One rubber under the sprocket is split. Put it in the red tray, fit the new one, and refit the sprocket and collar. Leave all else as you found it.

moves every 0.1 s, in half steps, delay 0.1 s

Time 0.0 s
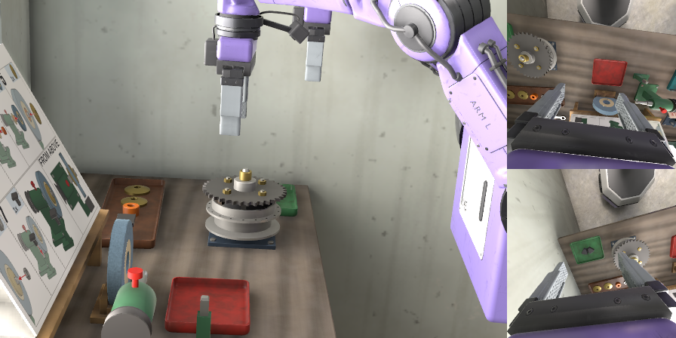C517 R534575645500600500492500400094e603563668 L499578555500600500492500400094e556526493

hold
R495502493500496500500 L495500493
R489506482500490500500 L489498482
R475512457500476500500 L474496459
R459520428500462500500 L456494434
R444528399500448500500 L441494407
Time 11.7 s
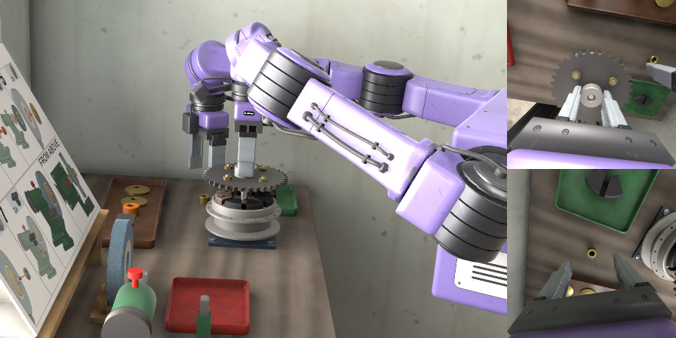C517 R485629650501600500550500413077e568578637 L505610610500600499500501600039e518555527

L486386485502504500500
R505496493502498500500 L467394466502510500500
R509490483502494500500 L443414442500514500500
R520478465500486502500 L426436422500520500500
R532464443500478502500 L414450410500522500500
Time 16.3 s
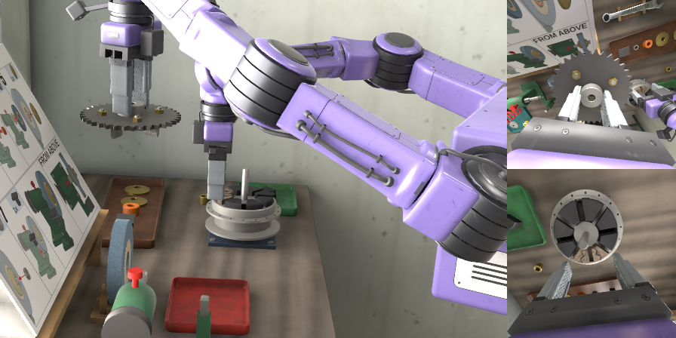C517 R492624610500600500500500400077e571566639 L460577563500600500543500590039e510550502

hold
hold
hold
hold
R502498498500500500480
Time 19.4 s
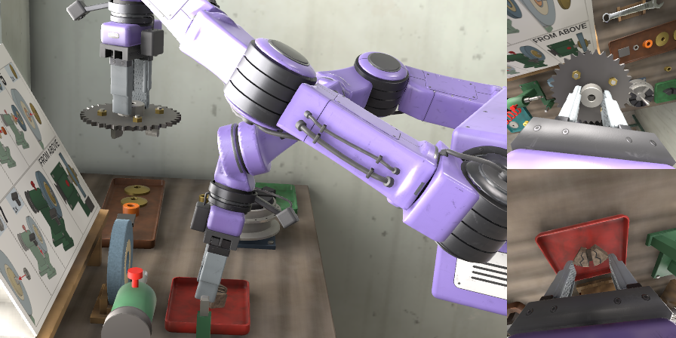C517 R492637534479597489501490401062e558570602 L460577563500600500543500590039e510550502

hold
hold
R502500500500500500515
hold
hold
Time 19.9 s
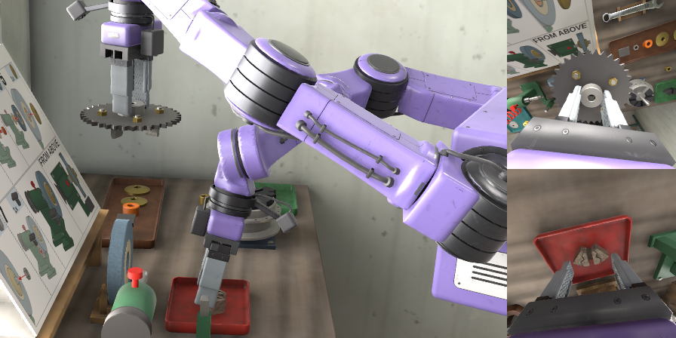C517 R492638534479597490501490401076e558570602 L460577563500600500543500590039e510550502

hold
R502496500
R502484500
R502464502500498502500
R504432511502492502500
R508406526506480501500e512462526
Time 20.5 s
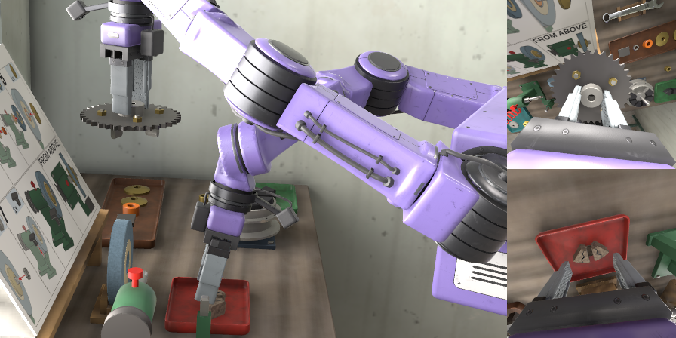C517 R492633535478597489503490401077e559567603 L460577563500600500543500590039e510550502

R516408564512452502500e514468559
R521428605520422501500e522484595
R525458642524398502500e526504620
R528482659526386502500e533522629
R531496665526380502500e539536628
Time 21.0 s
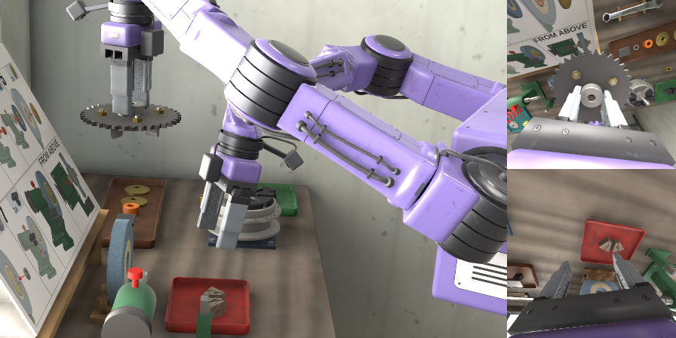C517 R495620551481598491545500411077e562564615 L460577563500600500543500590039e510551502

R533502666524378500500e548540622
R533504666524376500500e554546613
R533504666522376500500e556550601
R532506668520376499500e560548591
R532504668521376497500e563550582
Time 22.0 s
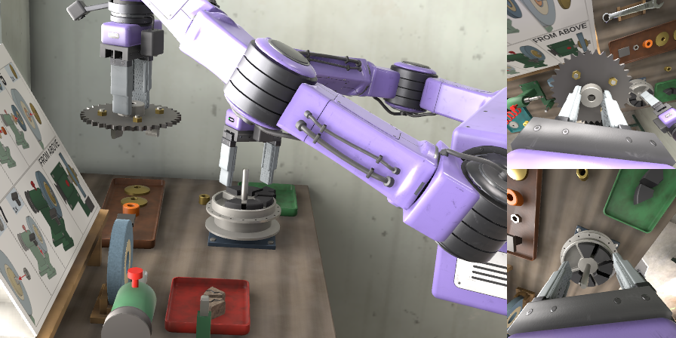C517 R507621622494600496574507567077e586582657 L460577563500600500543500590039e510550502

R531506665511378494500e542538527
R530514655509384493500e537540521
R528524637507398493500
R520536597505426495500
R513542557503456496500
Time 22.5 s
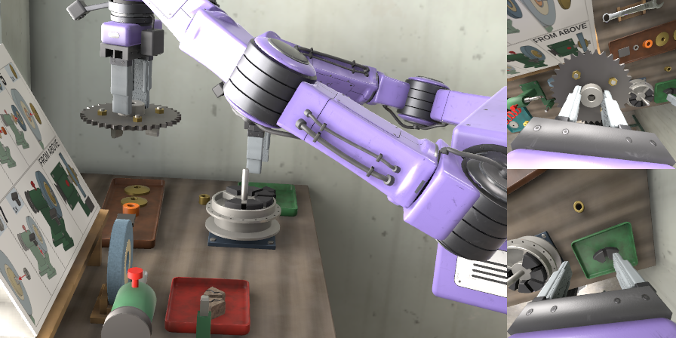C517 R511623650499600499511501599077e592589661 L460577563500600500543500590039e510550502

R506536525
R505524509
hold
hold
R502500498
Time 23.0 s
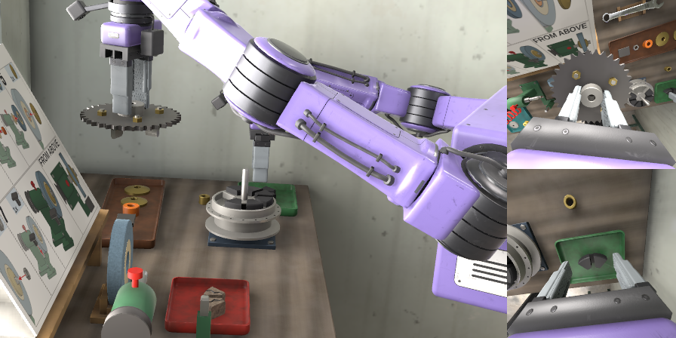C517 R512629655501600500498500600077e594593661 L460577563500600500543500590039e510550502

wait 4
R504506499500502502500
R507518497
R509536497
R508548499500502500500
R506548501e506528499
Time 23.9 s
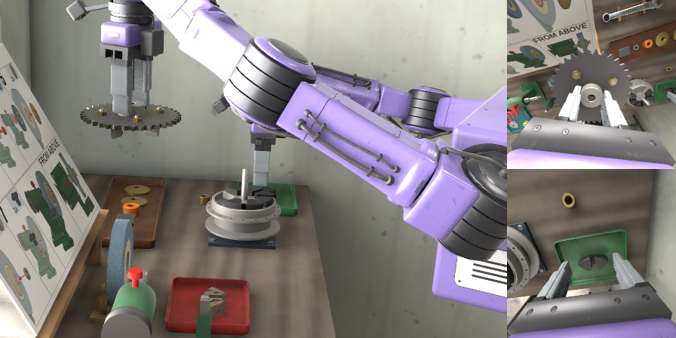C517 R513633654500600500499500600077e596595662 L460577563500600500543500590039e510550502

R502538500e505528497
R502524498e502518498
R502512498
R502504498 L502492498
hold
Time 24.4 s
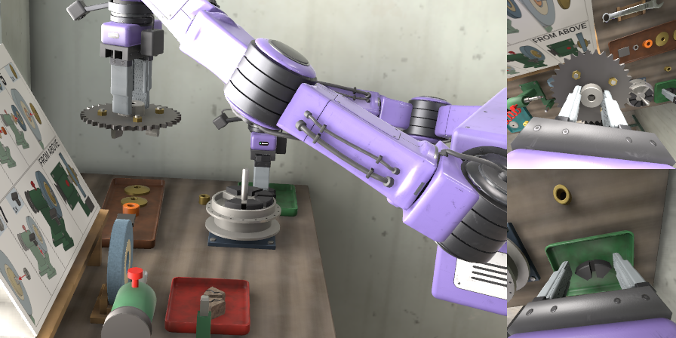C517 R513639655500600500500500600077e596599661 L460577563500600500543500590039e510551502

hold
hold
hold
R502498500500500500480
hold
hold
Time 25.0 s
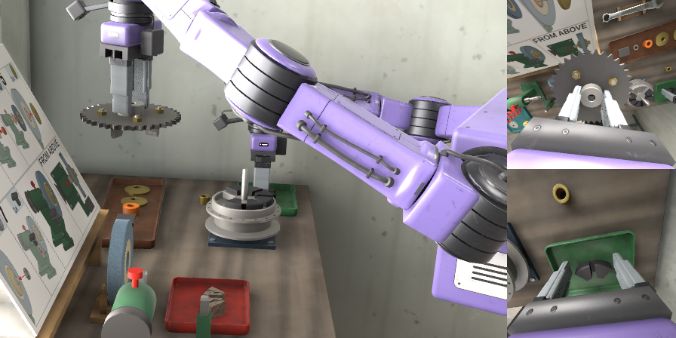C517 R513640655500600500500500600064e596599661 L460577563500600500543500590039e510551502

hold
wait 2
R502484498500500502492
R501464496
R495430483
R486404465e469448493
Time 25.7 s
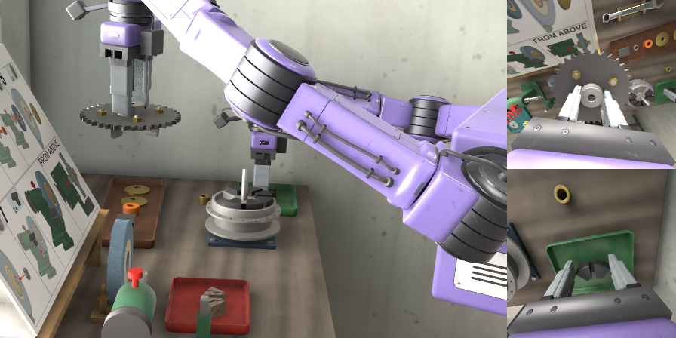C517 R513637654500600500500500600061e596596662 L460577563500600500543500590039e510551502

R467396430e447446477
R452400399e429440462
R442410375e418438447
R440416366e414436435
R438422362e414440422
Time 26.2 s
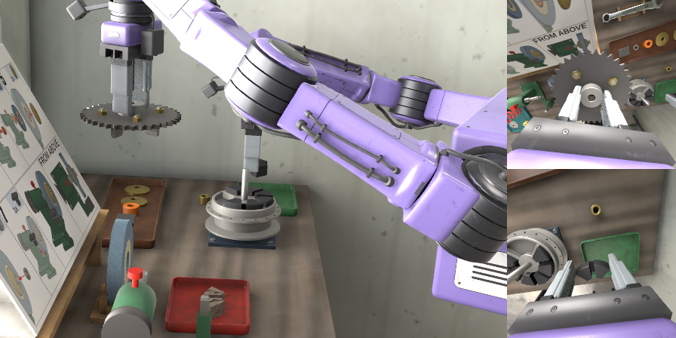C517 R506619640500600500500500600061e586587657 L460577563500600500543500590039e510550502

R438434364500502500500e421448414
R446480377e431476419
R454528399e450512435
R471560434
R485564467500500502500
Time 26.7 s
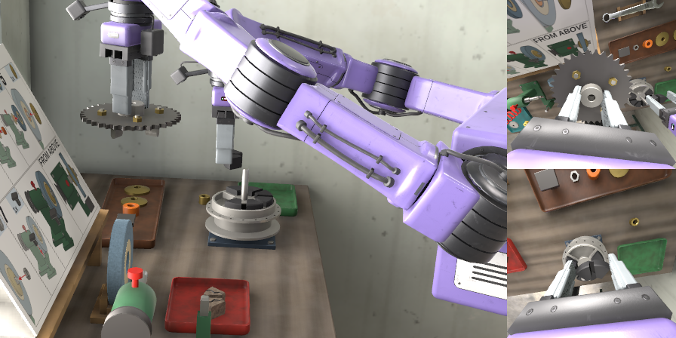C517 R494610614501600500501500600061e570578641 L460577563500600500543500590039e510550502

R496546489
R502528498
hold
hold
hold
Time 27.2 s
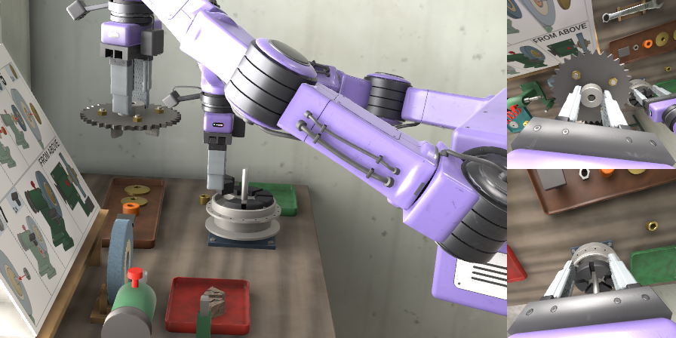C517 R492619610500600500501500600061e569584639 L460577563500600500543500590039e510551502

hold
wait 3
R502506498
R502514498
R502522498
R502524500
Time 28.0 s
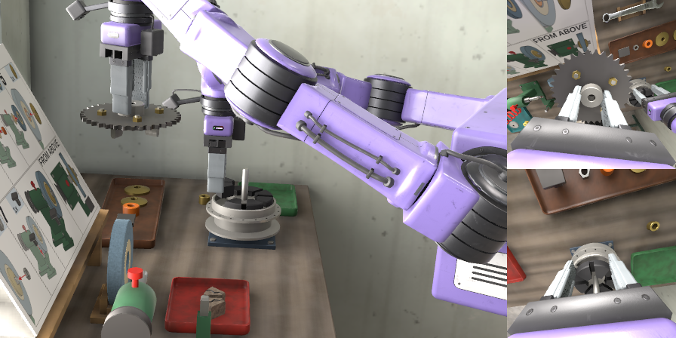C517 R492621610500600500501500600061e569584639 L460577563500600500543500590039e510551502

R502526500
R502524500
R502518498
R502508498
hold
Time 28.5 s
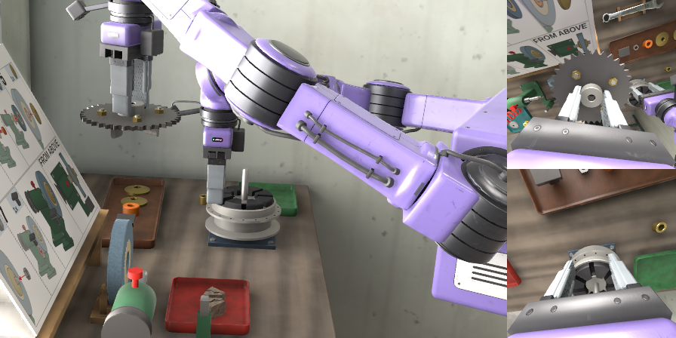C517 R492626610500600500501500600061e569587639 L460577563500600500543500590039e510551502

hold
R502500500500500500515
hold
hold
hold
R502490498 L508494503
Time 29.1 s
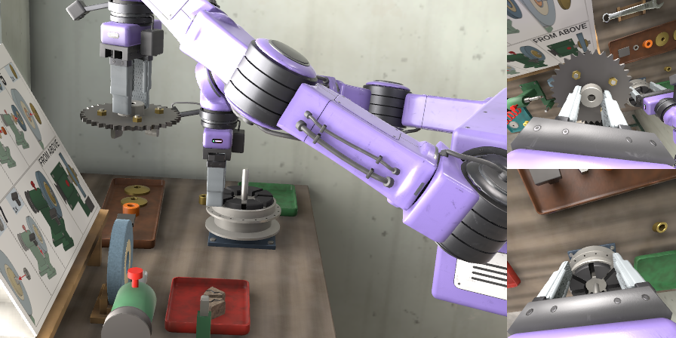C517 R492626610500600500501500600076e569587639 L460577563500600500543500590039e510551502

R502476498e500496498 L514498511500498500500
R500460514 L528502525500492500500
R497448542 L548510543500488500500
R491460578 L566516564500482500500
R486488607 L584524581500480500500e507498521
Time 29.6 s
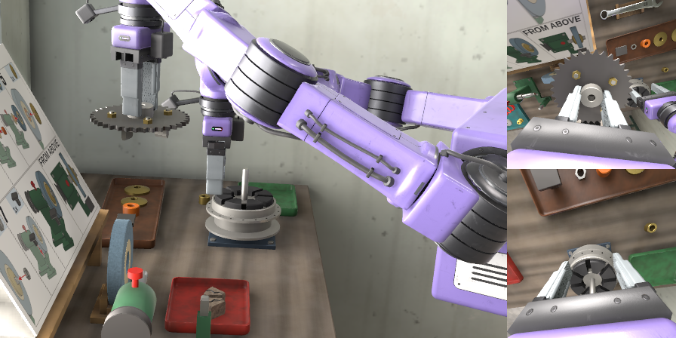C517 R492620613500600500501500600076e569585639 L464578567500600500539500592039e510550503

R482516627 L592528591500476500500
R479532636e504518501 L597532596500476500500
R480542632 L597532596500474500500
R481552623 L600532594500474500500
R487558599 L600532594500474500500
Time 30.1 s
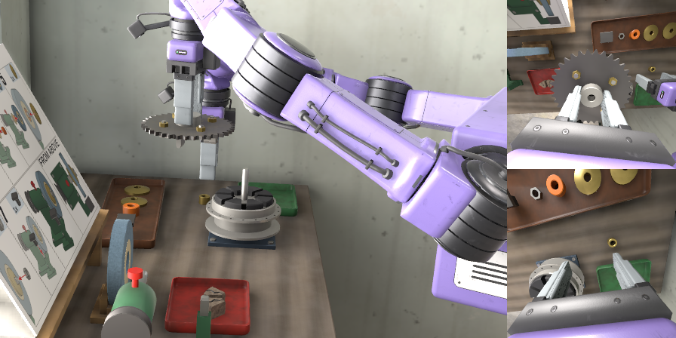C517 R487625641501600499501501600076e569586639 L484587588500600500520500598039e513549511

R493556566 L599532596500474500500e533504568
R496546534 L596536591500476500500
R498532512 L589544586500478500500
R499516504502500502500 L570550567500482500500
R500506500 L546556542500488500500
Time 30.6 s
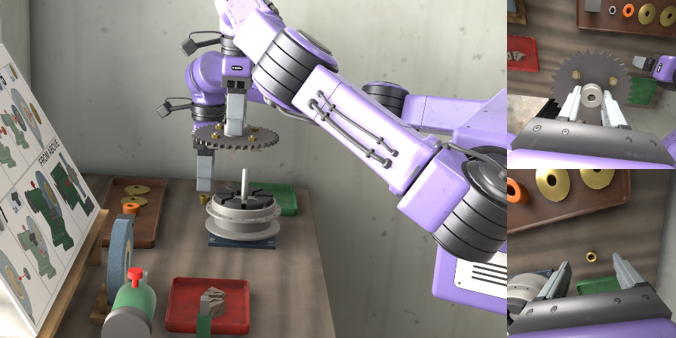C517 R486634649500600500501500600076e568588638 L501595605500600500505500600039e518550523

L523552520
L509546506
L502536500
L502528498
L502518498
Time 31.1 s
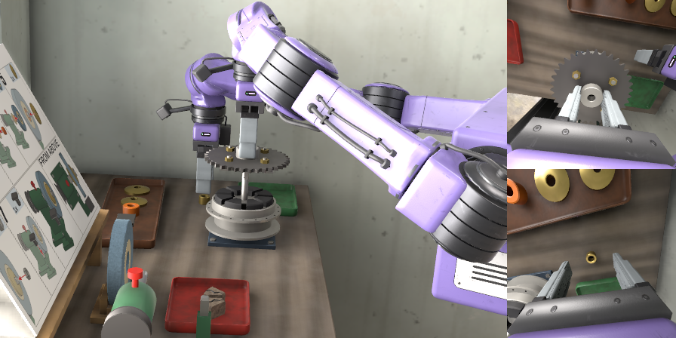C517 R485635650500600500501500600076e569588638 L505606610500600500501500600039e519554527

L502510498
hold
hold
hold
R502512498500500500467 L502500498
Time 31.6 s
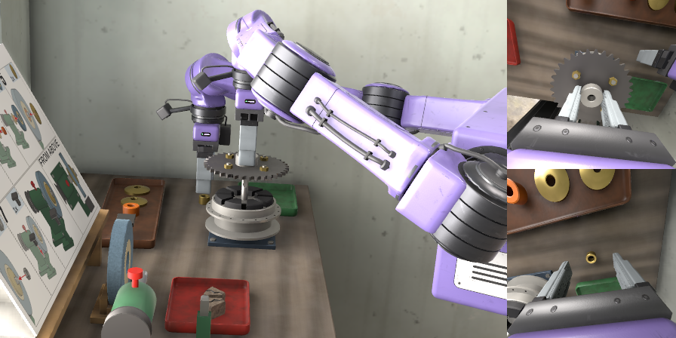C517 R485635650500600500501500600076e569588638 L505609610500600500501500600039e519555527

R505528497 L502510498
R504544499 L502526498e489518496
R502546498 L502538498e487524496
R502536500 L502540498e488524498
R500522498 L502536498e492518499
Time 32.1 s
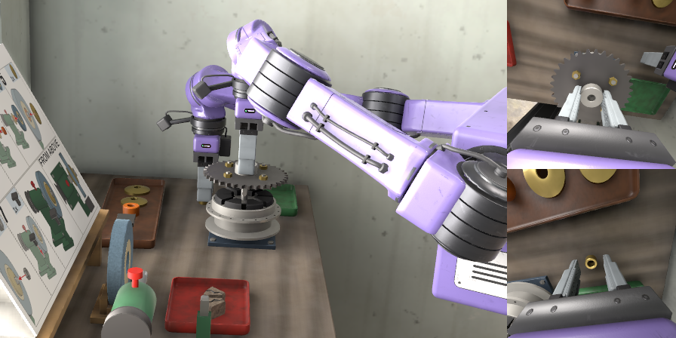C517 R486642649500600500501500600043e569592638 L505615609500600500501500600039e517558526

R502510498 L504526499e494512499
L504518499e496508499
L504510499e498504500
Le500502500
hold
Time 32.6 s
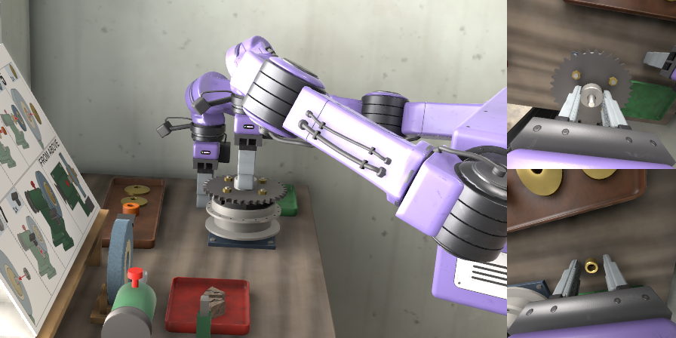C517 R486644649500600500501500600043e569592638 L505620609500600500501500600039e516560526

hold
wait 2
R502498500500500500460 L502498498500500500515
R502498500500500500460
R502498498500500500460
hold
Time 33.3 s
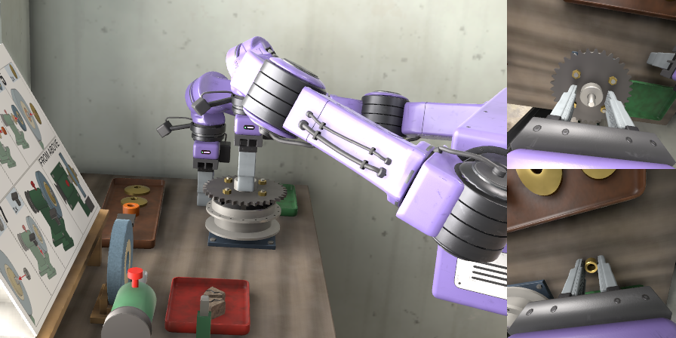C517 R486643649500600500501500600020e569592638 L506620609500600500501500600054e516560526

L500500500
L500488500
R500496500 L498468498
R500486500 L490438488
R500468498 L474412473
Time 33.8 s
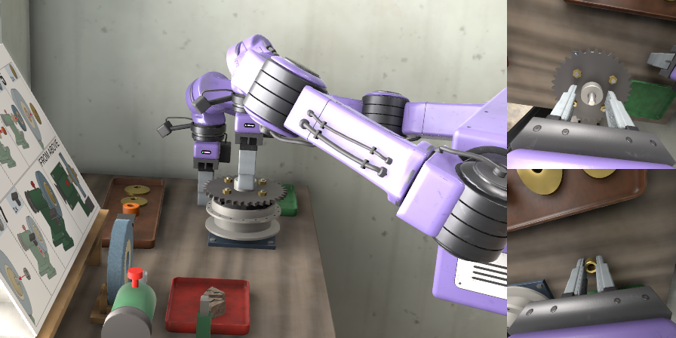C517 R486643649500600500501500600020e569592638 L505617609500600500501500600054e516558526

R504436490 L448404447
R510408477e508474514 L424410422
R523390451 L407420405
R535388423 L400426398e475484423
R549394401 L398426395
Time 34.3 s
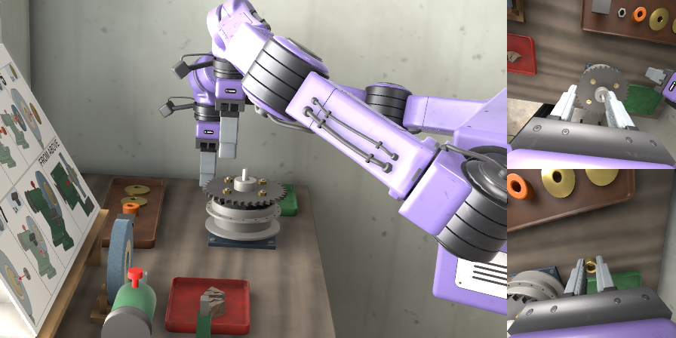C517 R488628645499600500501500600020e572587642 L493599596500600500501500600054e514551514

R558404386 L398426395
R561412379 L398426393
R562418377 L398428395
R559434382 L403432400
R553456393e506460501 L412438410
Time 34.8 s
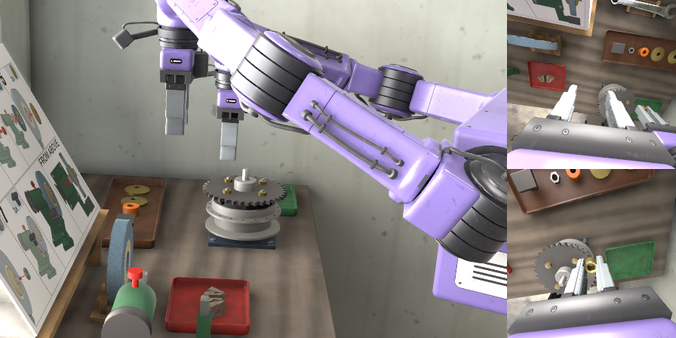C517 R499609622499600501501499600020e576577647 L472585575500600500501500600054e512548503

R539490425e502486500 L433454430
R524516455e502510502 L453466453
R509524481e500518502 L474482475
R503520494
hold
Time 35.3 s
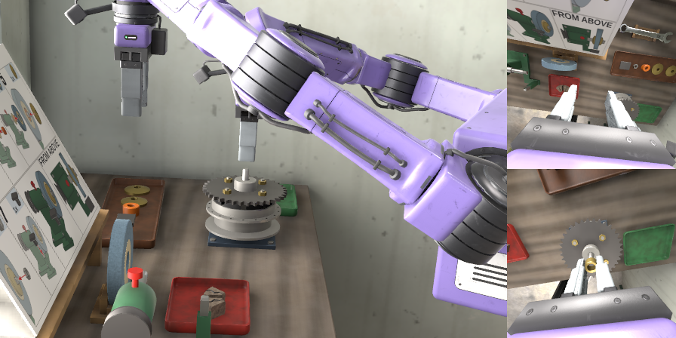C517 R505608610500600500501500600020e576577648 L461577563500600500501500600054e512548502

hold
hold
R500500500
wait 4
R498500500 L498500500
hold
hold
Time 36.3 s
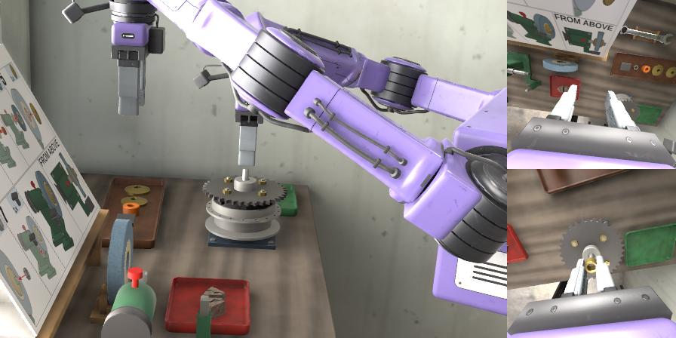C517 R505609610500600500501500600020e576578648 L460576563500600500501500600054e512547503

hold
hold
R502508500
R502516500
R502526500
R500532500
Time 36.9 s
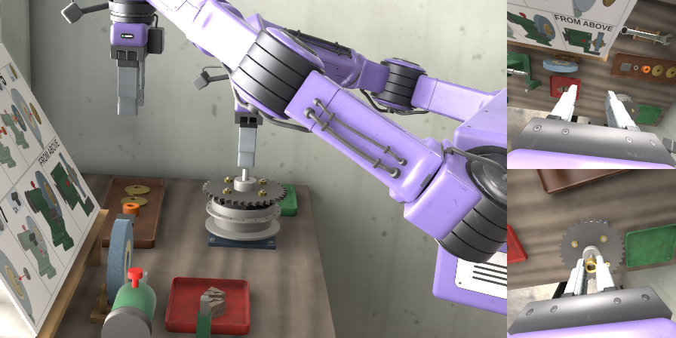C517 R505611610500600500501500600020e576579648 L460576563500600500501500600054e512548503

R500532498
R500530500
R500520500
hold
hold
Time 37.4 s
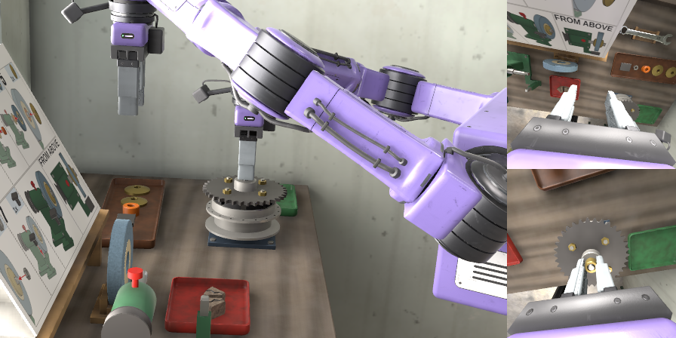C517 R505616610500600500501500600020e577582649 L460576563500600500501500600054e512548503

hold
R500500500500500500530
hold
hold
hold
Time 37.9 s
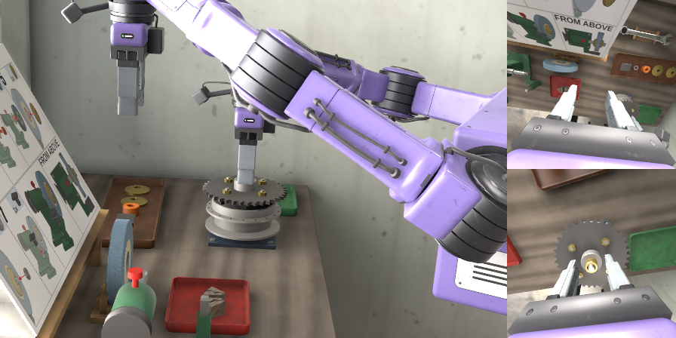C517 R505617610500600500501500600050e577582649 L460577563500600500501500600054e512548503

R500492500
R500478500
R504452499
R513418498e501446496
R529398497e510434502
R554392495e530428515
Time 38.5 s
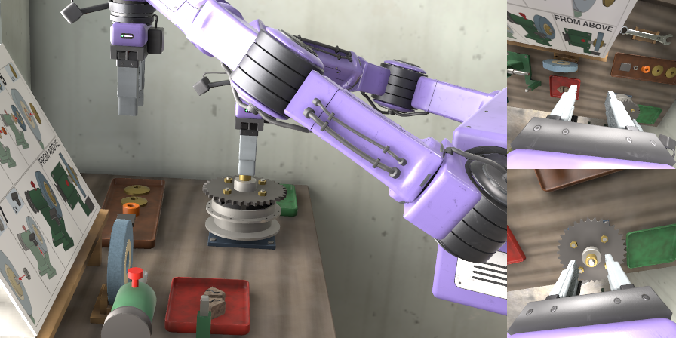C517 R506608609500600500501500600050e577575648 L460577563500600500501500600054e512548503

R566410495e535436520
R564436495
R545464496
hold
hold
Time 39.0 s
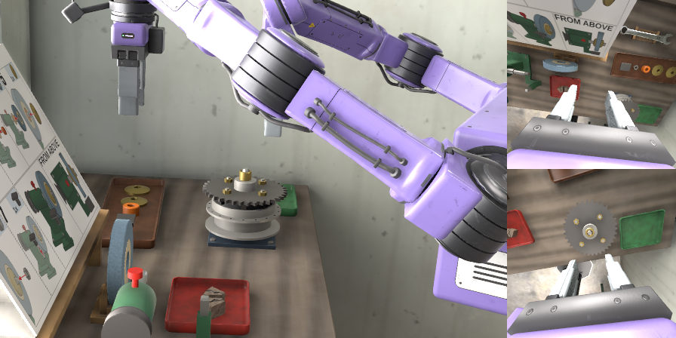C517 R517593609499600500501500600050e583566652 L460576563500600500501500600054e512548503

R502500500
hold
hold
hold
hold
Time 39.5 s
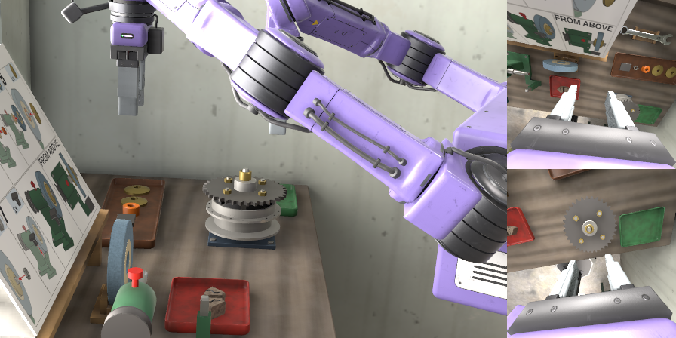C517 R518593609500600500501500600050e584566652 L460576563500600500501500600054e512547503

hold
hold
hold
hold
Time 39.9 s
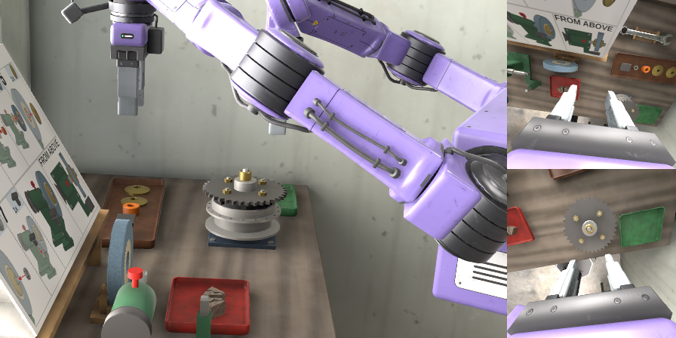C517 R517593609500600500501500600050e584566652 L460576563500600500501500600054e512548503

hold
hold
hold
hold
hold
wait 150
done
